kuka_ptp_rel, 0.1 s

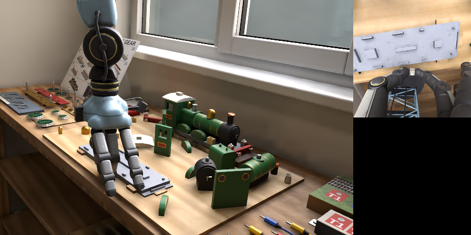R joints -3 32 -9 139 16 10 68, 478 -49 36, 0 -4 -100, 4 -100 4, 11, tips 0 -19 175, 30 119 162, 0 15 178, -30 119 162. Torso joints 478. Camera 260 -745 397, 47 83 -30, 88 -47 7

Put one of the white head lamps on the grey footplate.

PTP_REL {A1 -0.12, A2 -0.58, A3 -0.21, A4 0.13, A5 -0.45, A6 0.41, A7 -0.39}
GRIP(0.0)
